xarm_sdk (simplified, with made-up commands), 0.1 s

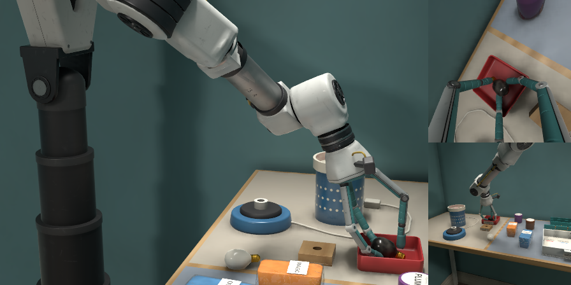R 678 -11 26, 42 7 -91, -89 -15 -43, 36, tips 0 -26 199, 21 13 199, -21 11 200. Base. Camera 823 -1137 505, -37 89 -25, 92 38 -1
arm.set_servo_cartesian([677.9, -10.7, 26.0, -154.8, 0.0, -80.2])
arm.set_gripper_position(177)
arm.move_thumb(0.0, -25.7, 199.2)
arm.move_index(20.9, 12.6, 199.2)
arm.move_middle(-21.0, 10.7, 199.9)
base.move(0.0, 0.0, 0.0)

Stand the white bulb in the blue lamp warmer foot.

arm.set_servo_cartesian([678.0, -10.4, 26.3, -154.8, 0.0, -80.2])
arm.set_gripper_position(232)
arm.move_thumb(0.0, -30.6, 199.2)
arm.move_index(25.2, 15.3, 199.1)
arm.move_middle(-26.2, 14.4, 199.8)
base.move(0.1, 0.1, 0.0)
